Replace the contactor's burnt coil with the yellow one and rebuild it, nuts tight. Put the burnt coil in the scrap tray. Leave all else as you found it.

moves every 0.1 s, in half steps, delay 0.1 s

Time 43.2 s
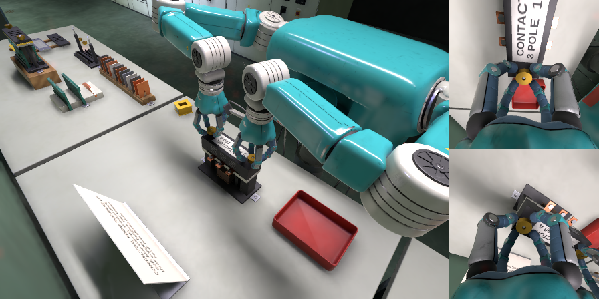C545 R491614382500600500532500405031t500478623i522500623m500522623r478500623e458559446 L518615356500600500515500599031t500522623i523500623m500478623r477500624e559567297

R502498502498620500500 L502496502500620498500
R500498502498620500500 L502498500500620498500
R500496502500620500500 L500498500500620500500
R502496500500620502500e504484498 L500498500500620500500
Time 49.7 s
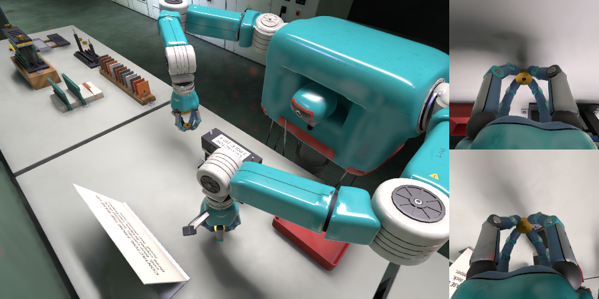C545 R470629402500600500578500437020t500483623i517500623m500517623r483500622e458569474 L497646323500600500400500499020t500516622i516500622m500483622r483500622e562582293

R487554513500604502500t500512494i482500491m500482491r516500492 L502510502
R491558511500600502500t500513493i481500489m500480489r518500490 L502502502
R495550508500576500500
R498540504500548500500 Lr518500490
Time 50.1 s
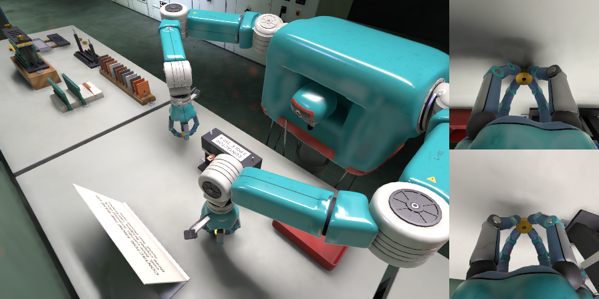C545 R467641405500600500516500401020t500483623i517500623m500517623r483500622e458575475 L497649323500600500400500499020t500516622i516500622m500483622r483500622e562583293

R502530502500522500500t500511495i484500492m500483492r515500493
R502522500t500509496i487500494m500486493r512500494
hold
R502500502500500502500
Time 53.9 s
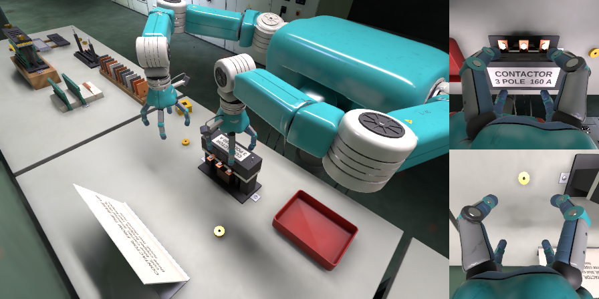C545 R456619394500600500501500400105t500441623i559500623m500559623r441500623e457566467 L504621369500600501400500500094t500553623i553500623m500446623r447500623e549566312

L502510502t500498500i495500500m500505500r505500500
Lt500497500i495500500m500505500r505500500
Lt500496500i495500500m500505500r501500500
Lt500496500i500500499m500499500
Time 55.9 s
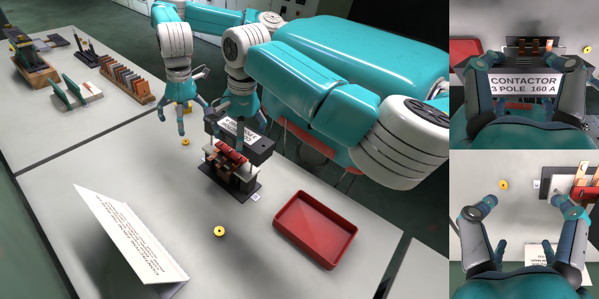C545 R477608384500600500501500400105t500441623i559500623m500559623r441500623e458560453 L510603356500600500400500500080t500547623i547500623m500454623r454500623e557556301

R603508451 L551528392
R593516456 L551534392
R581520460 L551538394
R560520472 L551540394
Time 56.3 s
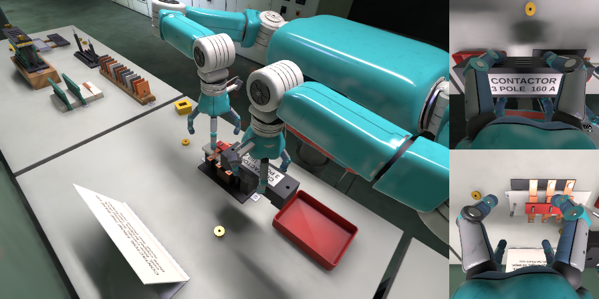C545 R497612374500600500501500400105t500441623i559500623m500559623r441500623e460561436 L520611332499600501400499500080t500547623i547500623m500454623r454500623e574562283

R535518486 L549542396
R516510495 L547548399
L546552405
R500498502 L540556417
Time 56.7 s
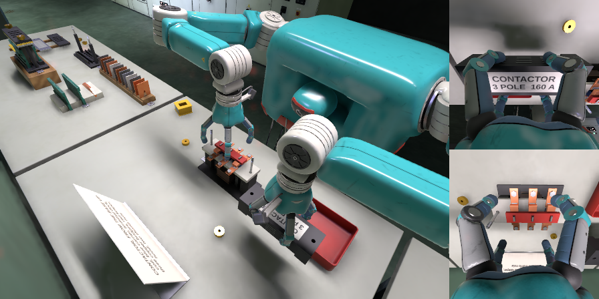C545 R501615371500600500501500400105t500441623i559500623m500559623r441500623e461563432 L530622310499600500400499500062t500540622i536500622m500464622r464500622e593568273

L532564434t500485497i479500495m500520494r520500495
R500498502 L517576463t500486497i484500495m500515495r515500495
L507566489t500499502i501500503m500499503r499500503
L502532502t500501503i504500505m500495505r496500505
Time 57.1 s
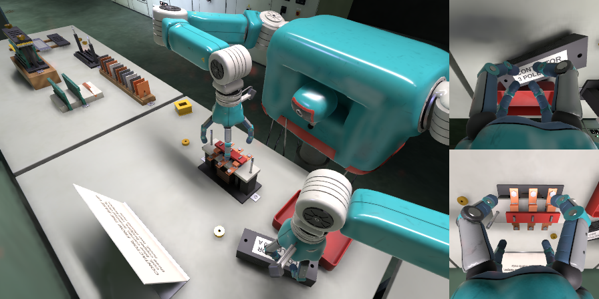C545 R501615371501600500501500400105t500441623i559500623m500559623r441500623e461563432 L535637300500600500400500500030t500526620i518500618m500482618r481500618e601575271

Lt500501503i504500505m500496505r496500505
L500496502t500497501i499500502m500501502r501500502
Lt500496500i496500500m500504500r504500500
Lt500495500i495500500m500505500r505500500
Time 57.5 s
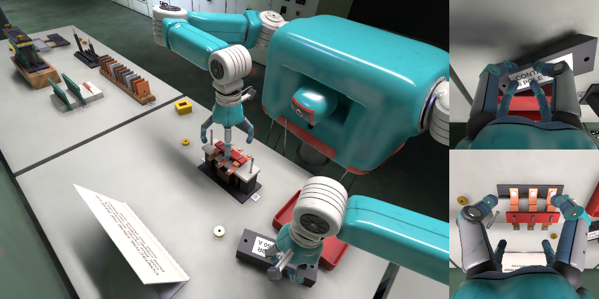C545 R501615371501600500501500400105t500441623i559500623m500559623r441500623e461563432 L535638300500600500400500500034t500526623i522500623m500478623r478500623e600576271

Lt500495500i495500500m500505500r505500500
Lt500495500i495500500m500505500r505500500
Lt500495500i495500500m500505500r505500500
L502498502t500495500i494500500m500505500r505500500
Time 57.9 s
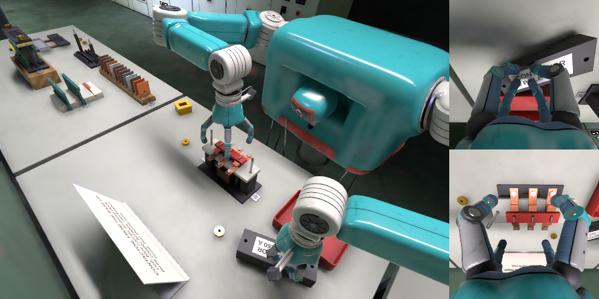C545 R501615371501600500501500400105t500441623i559500623m500559623r441500623e461563432 L534638301500600500400500500023t500520623i516500623m500484623r484500623e600576271

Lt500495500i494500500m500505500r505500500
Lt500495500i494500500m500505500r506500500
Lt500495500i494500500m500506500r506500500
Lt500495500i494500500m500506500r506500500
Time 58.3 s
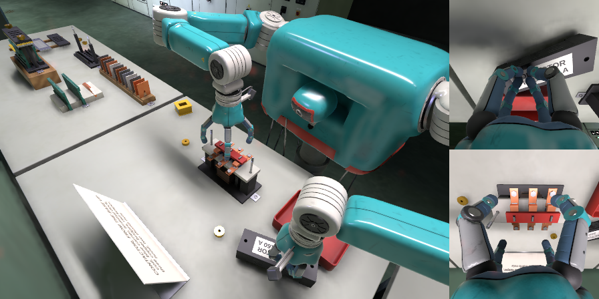C545 R501615371501600500501500400105t500441623i559500623m500559623r441500623e461563432 L535638301500600500400500500011t500514623i510500624m500489624r489500624e600576271

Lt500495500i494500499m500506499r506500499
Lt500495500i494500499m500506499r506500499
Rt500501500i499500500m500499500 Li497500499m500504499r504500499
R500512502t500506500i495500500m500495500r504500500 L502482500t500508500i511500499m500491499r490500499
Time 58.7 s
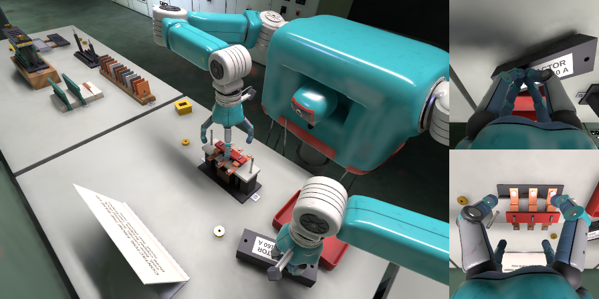C545 R501615371501600500501500400105t500441623i559500623m500559623r441500623e461563432 L535638301500600500400500500004t500509624i507500625m500492625r493500624e600576271

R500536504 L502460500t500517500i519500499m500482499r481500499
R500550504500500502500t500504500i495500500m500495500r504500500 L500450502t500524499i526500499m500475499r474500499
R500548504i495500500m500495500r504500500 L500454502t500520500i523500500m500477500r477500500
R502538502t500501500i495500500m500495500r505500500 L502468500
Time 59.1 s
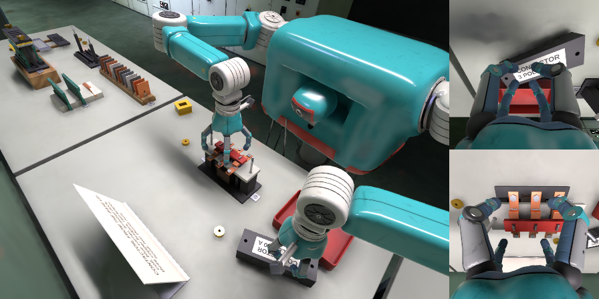C545 R501624372500600500501500400094t500446623i554500623m500554623r446500623e461568432 L534629301500600500400500500047t500531623i529500624m500471624r471500623e601571271

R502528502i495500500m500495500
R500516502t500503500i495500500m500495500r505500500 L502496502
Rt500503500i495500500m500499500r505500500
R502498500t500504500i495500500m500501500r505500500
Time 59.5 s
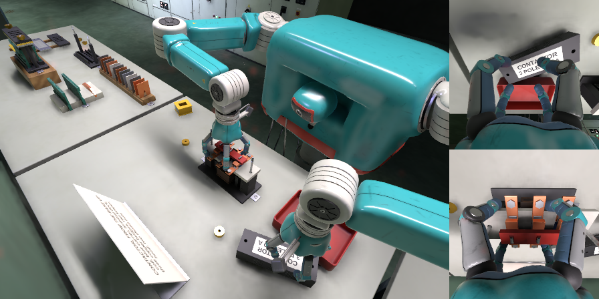C545 R501629372500600500501500400088t500449623i549500623m500550623r450500623e461571432 L535628300500600500400500500059t500536624i536500624m500464624r464500623e601571271

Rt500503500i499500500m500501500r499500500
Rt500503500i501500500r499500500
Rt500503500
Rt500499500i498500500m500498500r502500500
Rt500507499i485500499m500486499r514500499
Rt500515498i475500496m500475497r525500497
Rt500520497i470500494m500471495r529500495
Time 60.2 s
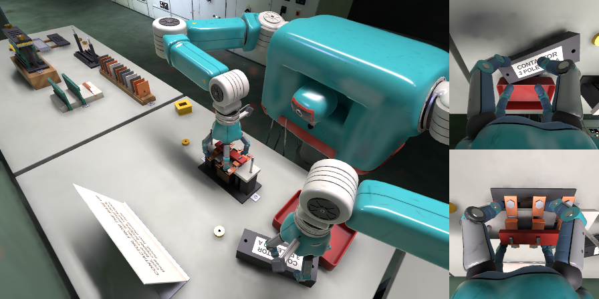C545 R501629372500600500501500400083t500452623i547500623m500548623r452500623e461571431 L535628300500600500400500500060t500536624i536500624m500463624r464500623e601571271

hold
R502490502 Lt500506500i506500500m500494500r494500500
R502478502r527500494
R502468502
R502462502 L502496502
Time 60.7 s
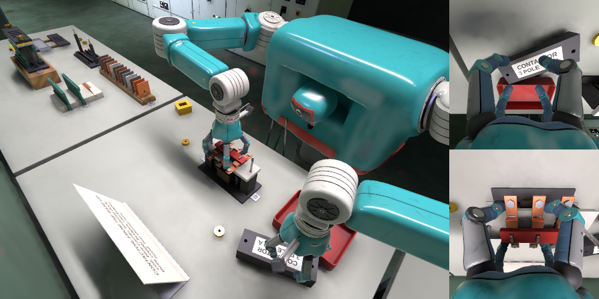C545 R501626372500600500501500400080t500454623i546500623m500547623r454500623e461569432 L535628300500600500400500500069t500541624i541500624m500459624r459500623e601571271

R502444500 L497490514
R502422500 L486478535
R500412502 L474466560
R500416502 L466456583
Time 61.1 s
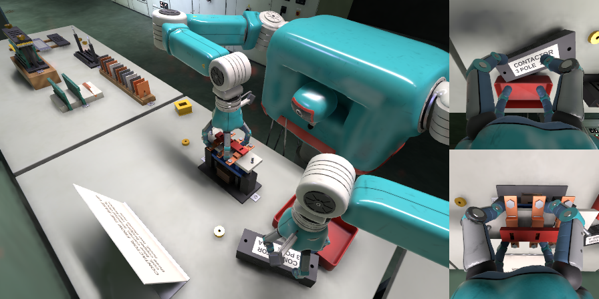C545 R501614372500600500501500400080t500454623i546500623m500547623r454500623e461561432 L532625305500600500400500500071t500542624i542500623m500458624r458500623e595570272

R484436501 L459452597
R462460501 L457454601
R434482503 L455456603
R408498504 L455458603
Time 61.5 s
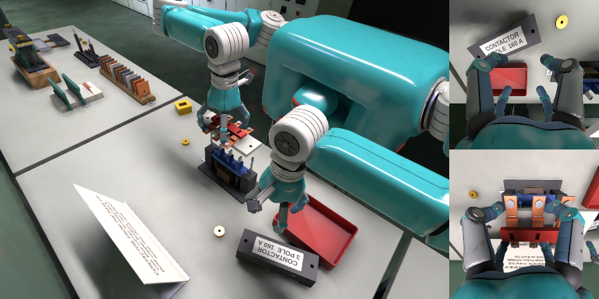C545 R495603372500600500501500400080t500454623i546500623m500547623r454500623e461558436 L523616326500600500400500500071t500542624i542500623m500458623r458500623e577565281

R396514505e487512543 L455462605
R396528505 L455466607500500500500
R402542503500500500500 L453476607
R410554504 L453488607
